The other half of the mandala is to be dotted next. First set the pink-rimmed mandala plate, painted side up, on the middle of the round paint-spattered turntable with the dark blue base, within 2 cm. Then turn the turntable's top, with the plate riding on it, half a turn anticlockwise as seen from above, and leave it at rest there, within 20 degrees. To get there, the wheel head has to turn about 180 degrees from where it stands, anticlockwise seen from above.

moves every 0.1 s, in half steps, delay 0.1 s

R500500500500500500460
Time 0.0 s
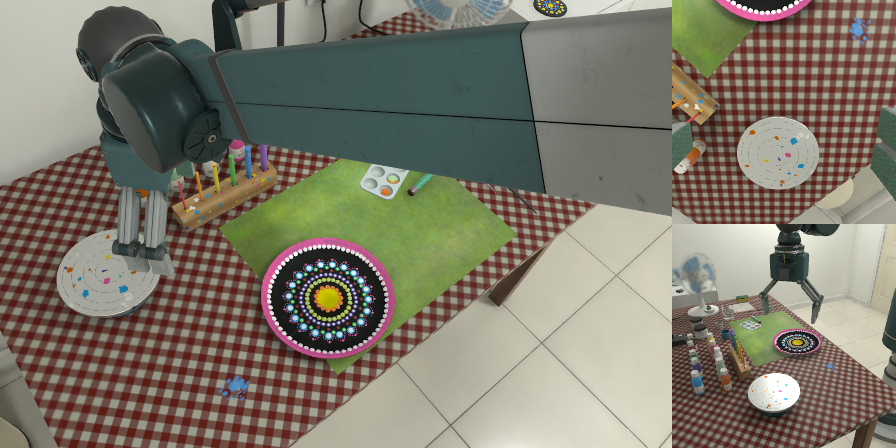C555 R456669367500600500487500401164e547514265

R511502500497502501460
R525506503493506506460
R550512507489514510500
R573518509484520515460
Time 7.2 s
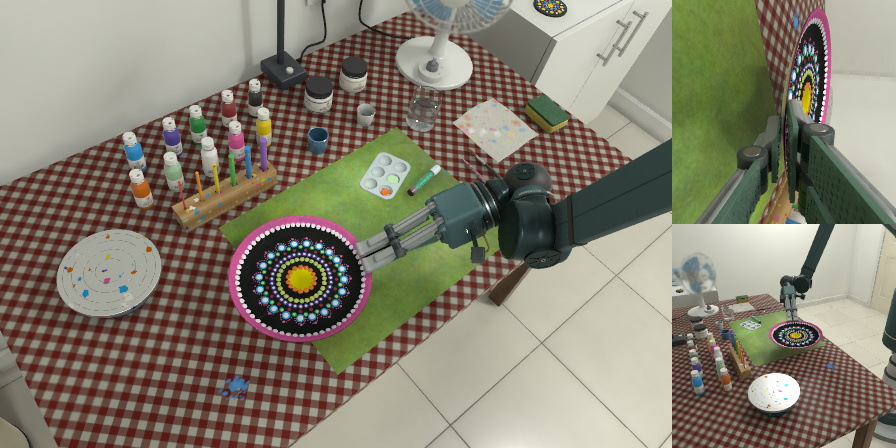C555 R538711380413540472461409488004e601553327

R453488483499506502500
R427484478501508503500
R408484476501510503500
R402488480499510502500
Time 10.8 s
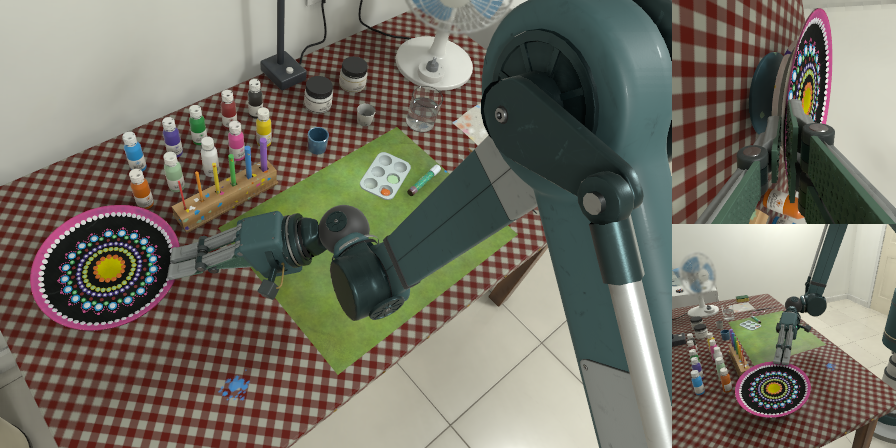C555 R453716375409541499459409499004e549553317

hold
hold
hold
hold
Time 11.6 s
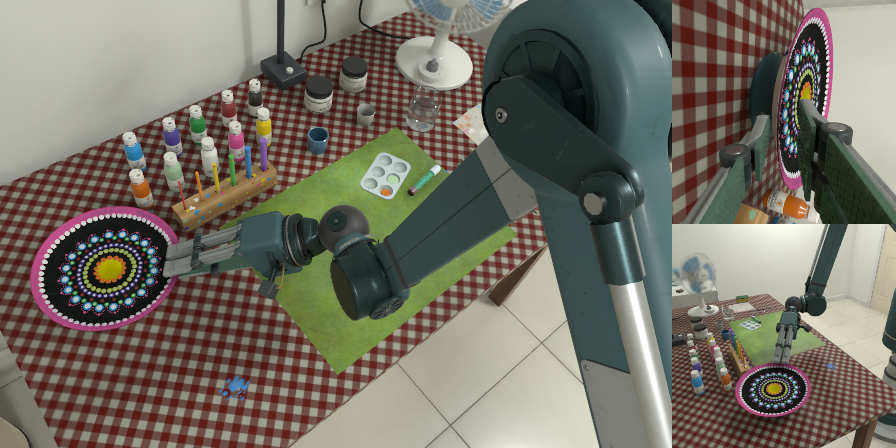C555 R454716375409541499459409499028e549553317

R538486499500500496500
R548472500500500489500
R533456500501498478500
R511448500501500470540
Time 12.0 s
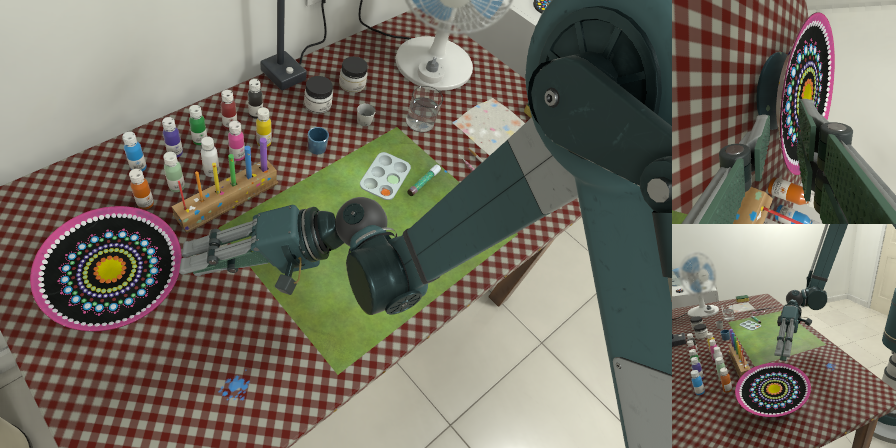C555 R462711375411546499454411499028e554548315

R487446499500502465540
R468448499500502465540
R451458497503502464540
R444466497503502464540
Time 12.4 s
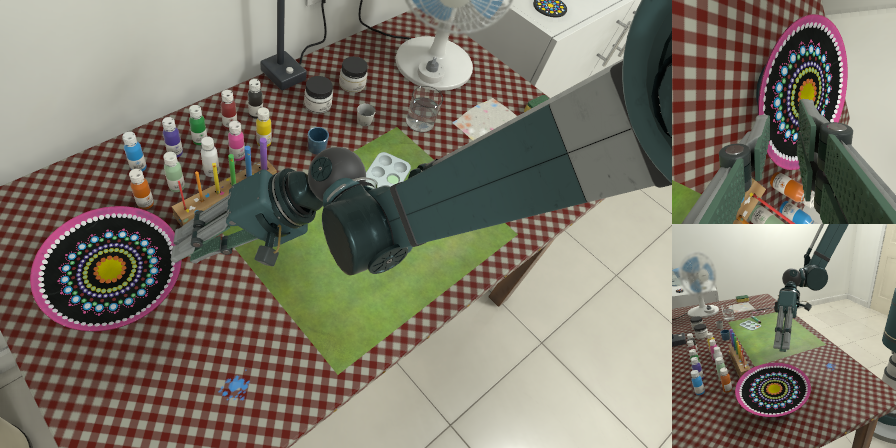C555 R458700375427568498432427499033e555530297

R435476497502502466540
R432484500502502466540
R431494497504502467540
R431502497504502467540
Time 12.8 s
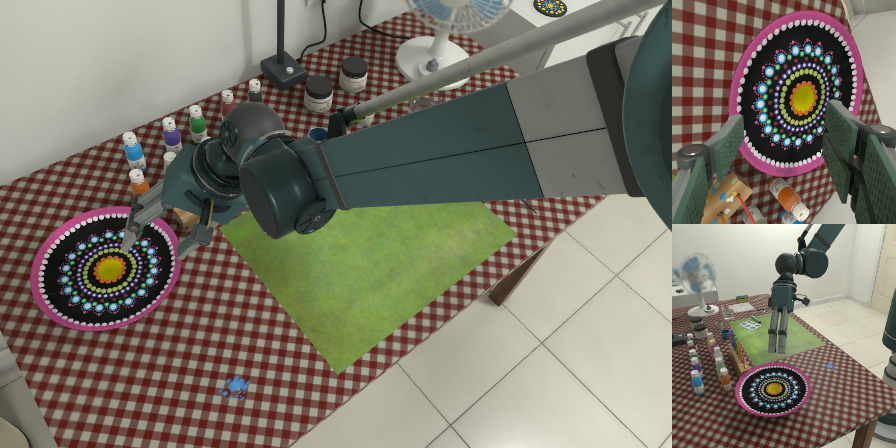C555 R444695375449586498414449499090e548524284

R433510498502502466540
R435520499503500464540
R437528498502500466531
R442534498502500466500
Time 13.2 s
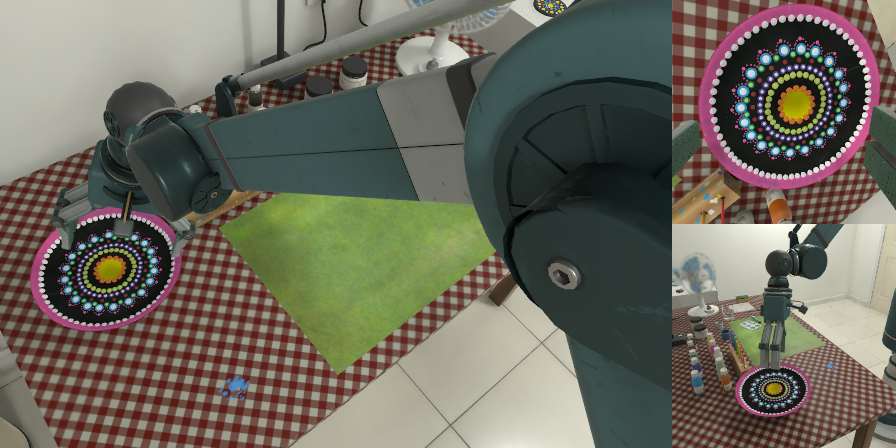C555 R430698374475597499403475498162e534530282

R453542501503500469500
R463548499502500470500
R478538499502500481500
R489526500
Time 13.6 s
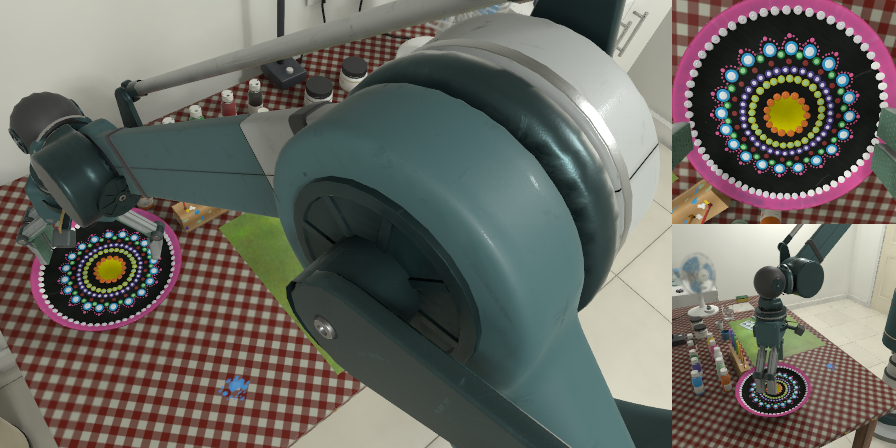C555 R420707374499600500400499498164e517543285

hold
R500504500
hold
hold
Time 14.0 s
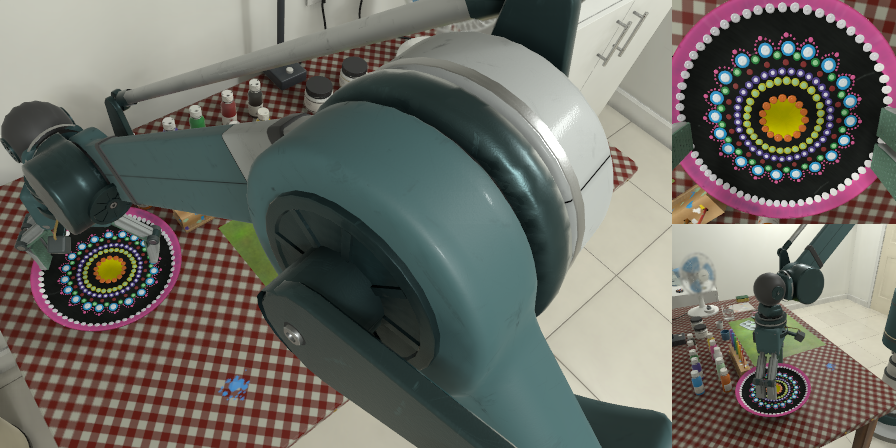C555 R420709374500600501400500498164e515546286

hold
R500500500
hold
R500508500
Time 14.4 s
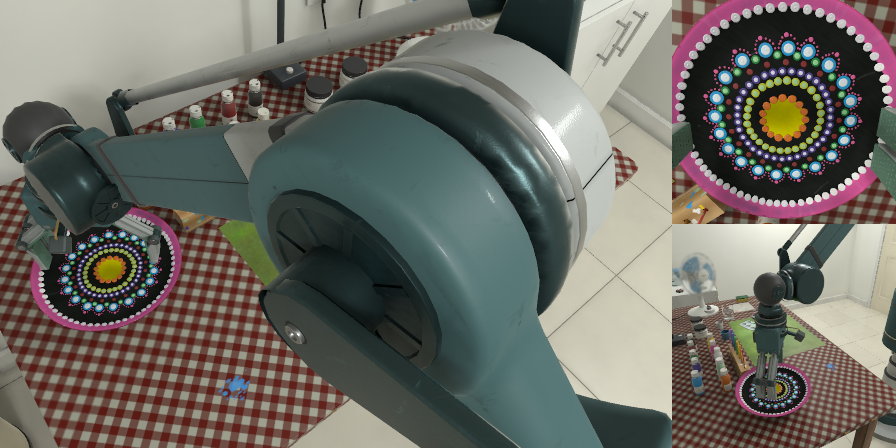C555 R420710374500600501400500498164e515546286

R499520502498500499500
R499532502
R499540502
R498540499
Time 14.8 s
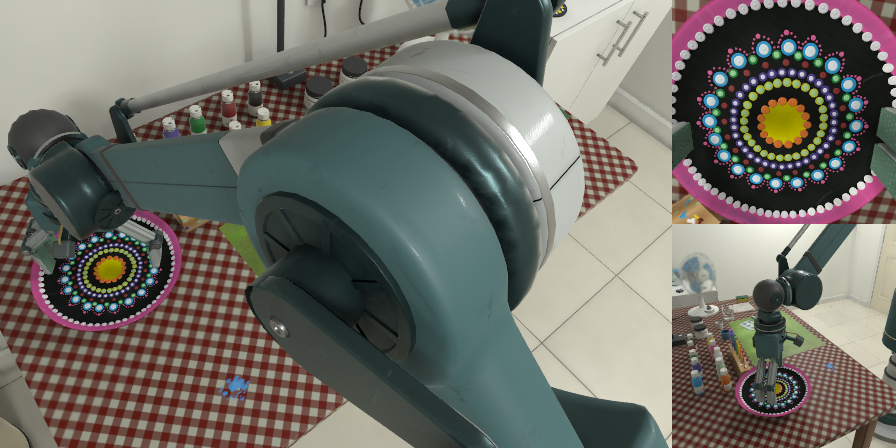C555 R420715374500600500400500498164e513548287

R500536500
R500524500
R500514500
R500508500498492499500
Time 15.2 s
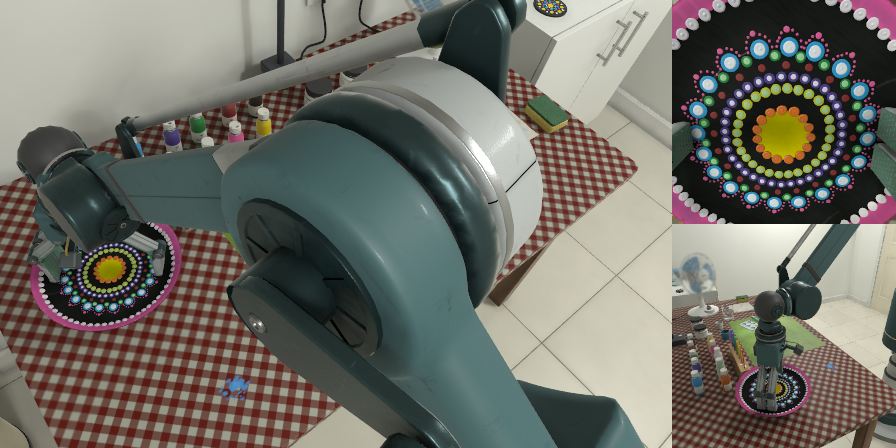C555 R420722375500600500400500498164e511552289

R500508500498474499500
R500508500500450500500
R500508500500428500500
R500508500500414500500
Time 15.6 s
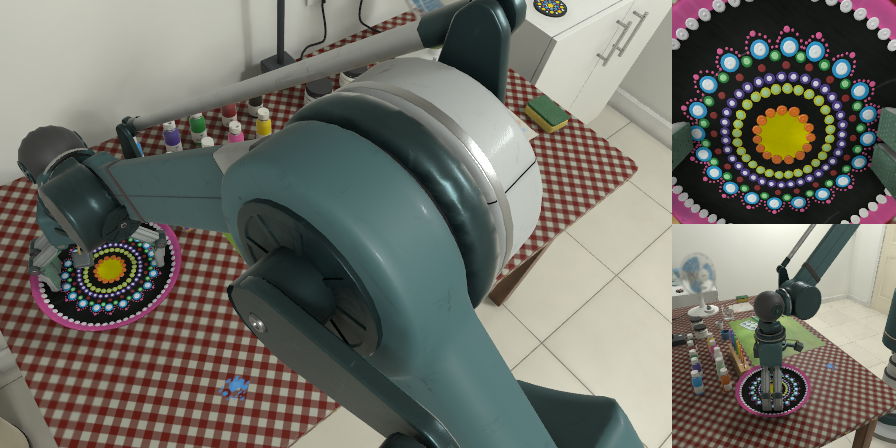C555 R420722375500600500405500470164e511552290

R500508500500410500500
R501508498500410500500
R501508498500410500500
R501508498500410500500
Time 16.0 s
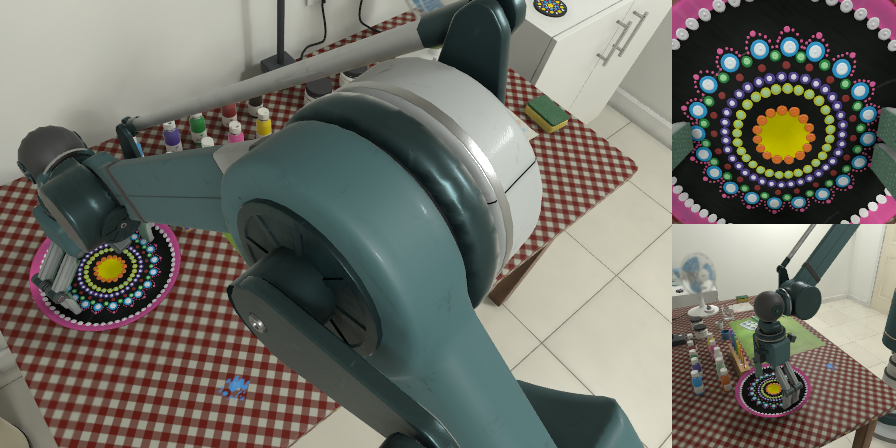C555 R420722375500600500447500415164e511552290

R500508500498410499500
R500508500500410500500
R500508500500410500500
R501508498500410500500
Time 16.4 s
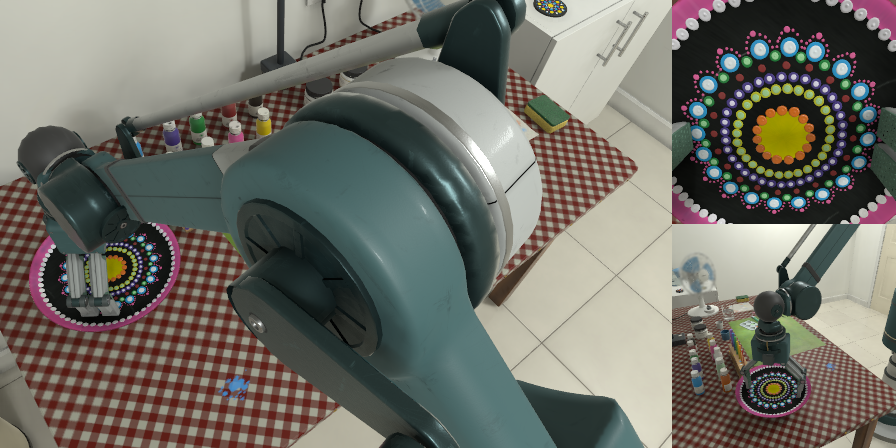C555 R420722375500600500515500401164e511552290

R501508498500410500500
R501508498500410500500
R500508500500410500500
R500508500500414500500
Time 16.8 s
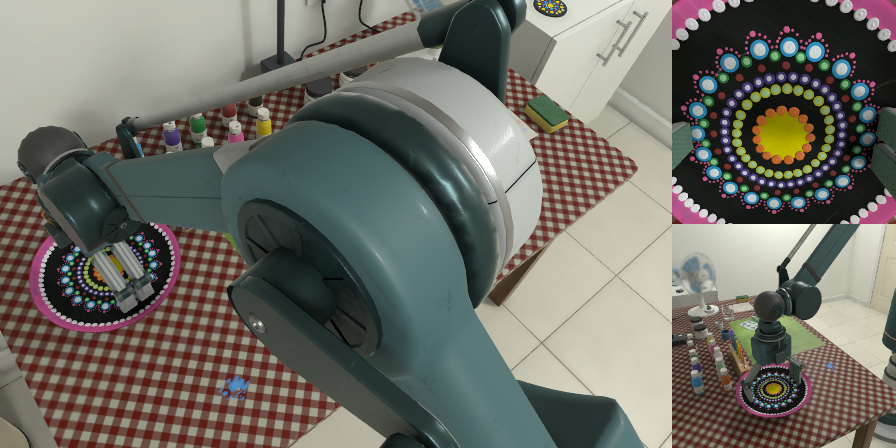C555 R420722375500600500576500435164e511552290

R500508500500418500500
R500508500500432500500
R501508498500450500500
R501508498500468500500
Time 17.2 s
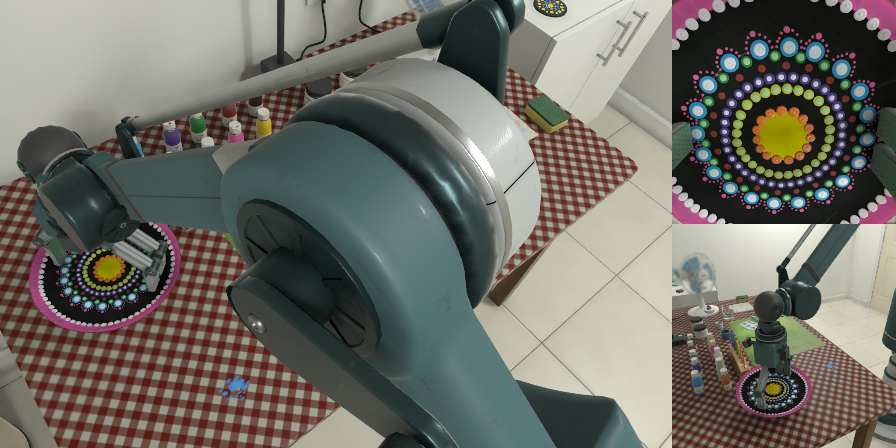C555 R420722375500600500599500488164e511553290

R501508498500480500500
hold
R500508500500498500500
hold
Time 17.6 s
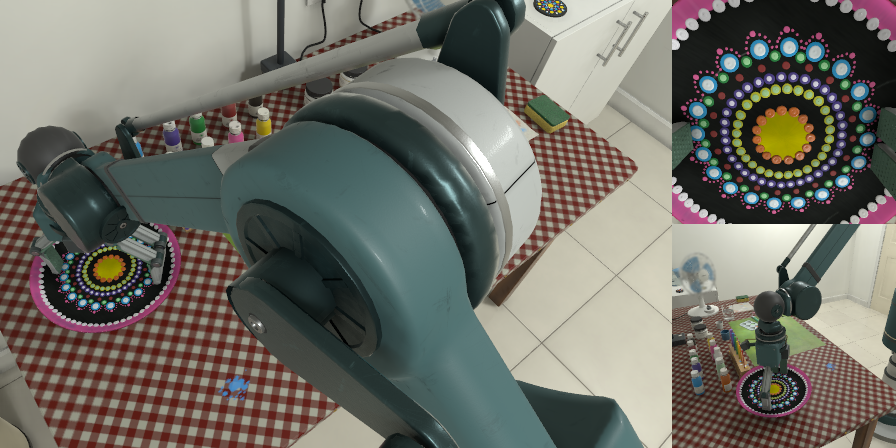C555 R420722375500600500600500502164e511552289

hold
hold
R500500500
R500490500
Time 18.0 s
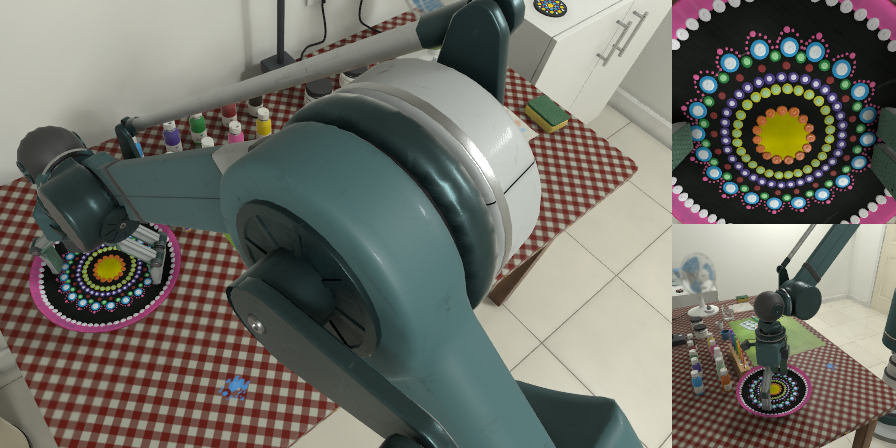C555 R420721375500600500600500502164e511553290

R500468500
R500446500
R501430498
R500422500
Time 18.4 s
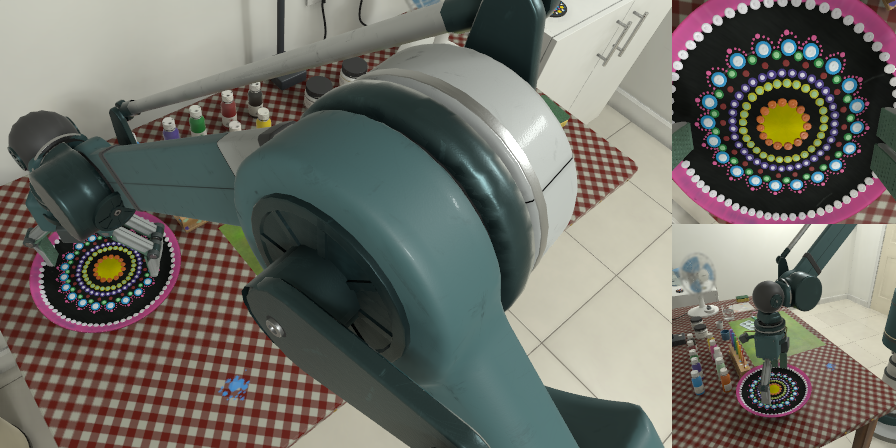C555 R420713375500600500600500502164e513549288

R500418500
R500424500500500500500
R500442500
R500464500
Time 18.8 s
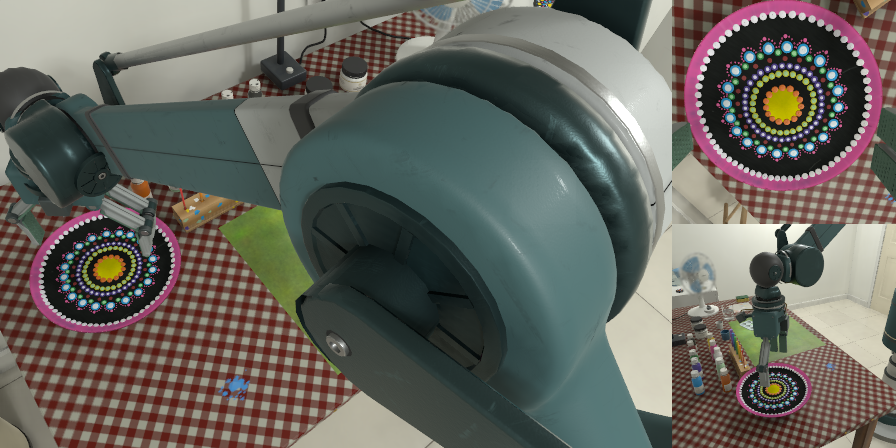C555 R420696375500600500600500502164e518541283

R500484500
hold
hold
R500500500
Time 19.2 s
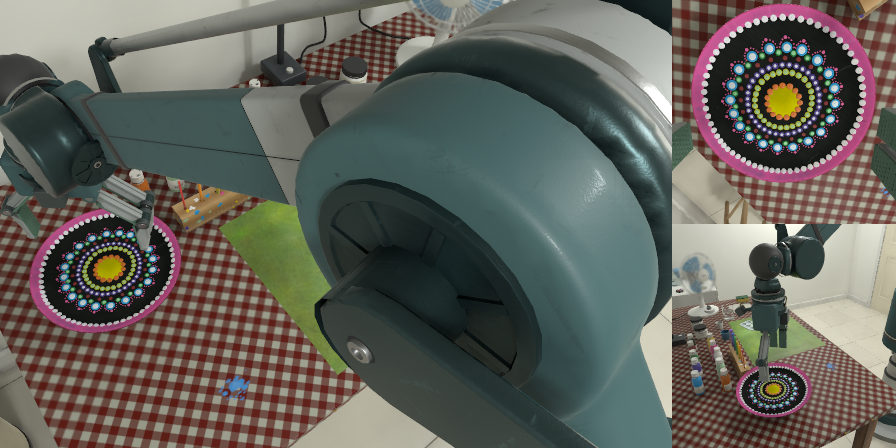C555 R420692375500600500600500502164e520538281

hold
hold
hold
hold
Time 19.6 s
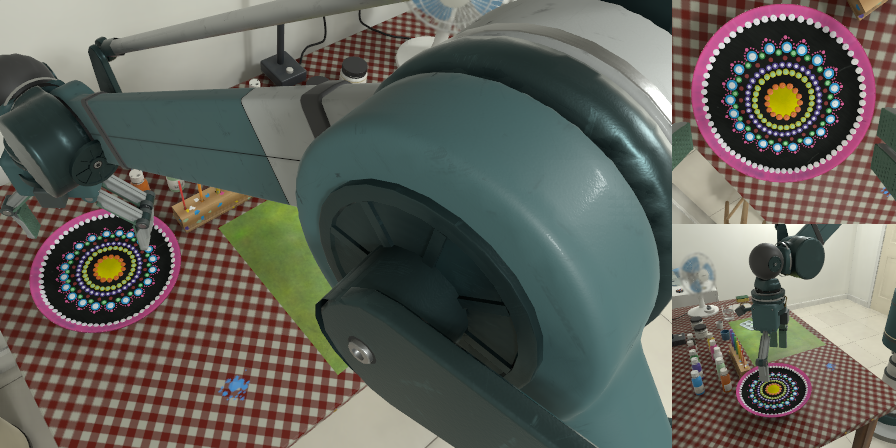C555 R420692375500600500600500502164e520538281

hold
hold
hold
hold
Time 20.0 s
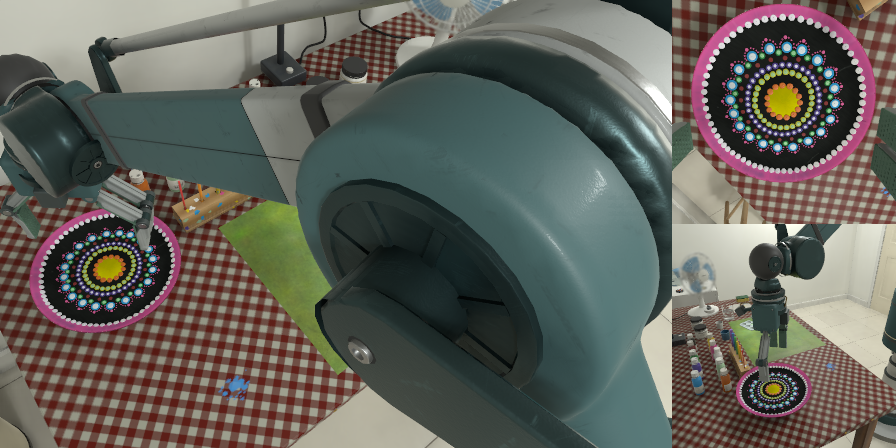C555 R420692375500600500600500502164e520538281

hold
hold
hold
hold
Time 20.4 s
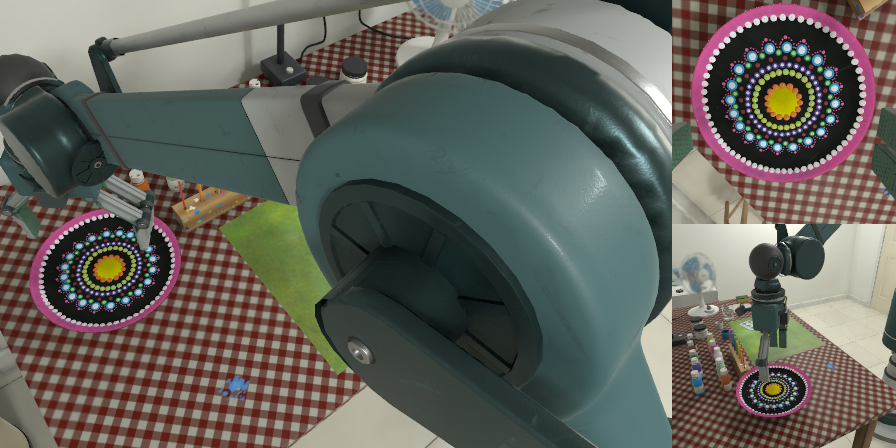C555 R420692375500600500600500502164e520538281

hold
hold
hold
hold
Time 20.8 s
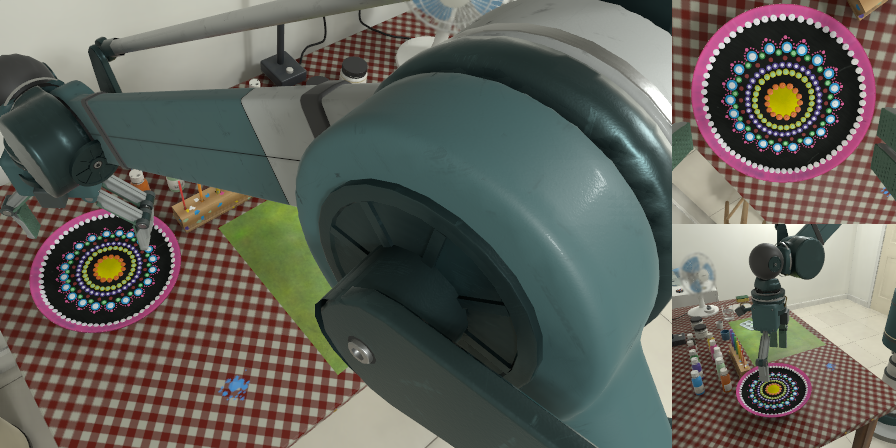C555 R420692375500600500600500502164e520538281

hold
hold
hold
hold
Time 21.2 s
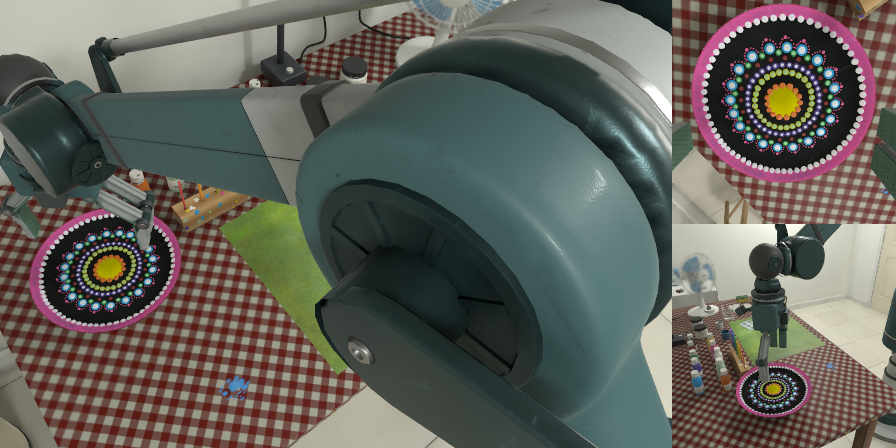C555 R420692375500600500600500502164e520538281

done
